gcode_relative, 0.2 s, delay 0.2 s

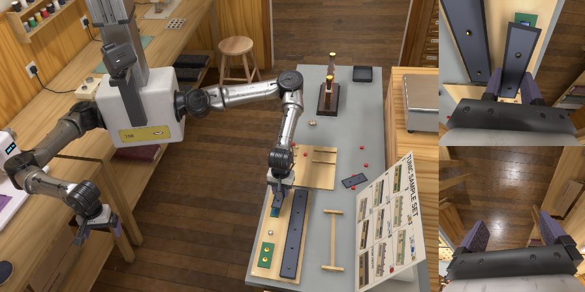R 576 -71 237, 0 0 -100, 0 -100 0, 94. L 321 530 66, -2 0 -100, -37 -93 1, 37. Base. Camera 1348 426 1243, -74 -8 -66, 1 99 -12

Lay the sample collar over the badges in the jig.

T2 G91 G1 X1.3 Y-1.9 Z-6.9 A0.0 B-0.1 C0.5 S32.3
